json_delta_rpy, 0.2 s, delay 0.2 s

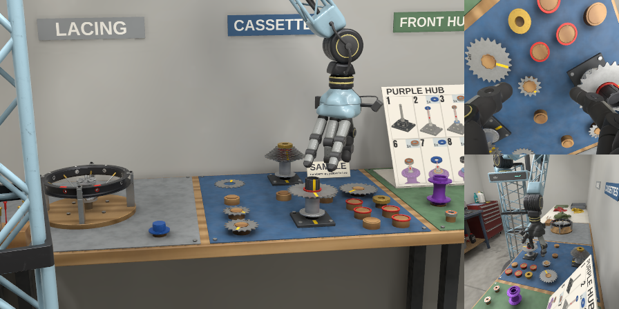R 676 340 128, -1 -1 -100, -76 -65 1, 84, tips 0 -55 177, 30 124 158, 0 52 178, -30 124 157. Base. Camera -48 -920 489, 32 92 -24, 94 -33 -2

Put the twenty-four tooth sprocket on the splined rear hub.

{"arm": {"position": {"x": 30.4, "y": 19.7, "z": -20.7}, "rotation": {"roll": -0.1, "pitch": 0.0, "yaw": -0.4}, "grip": 0.56}}
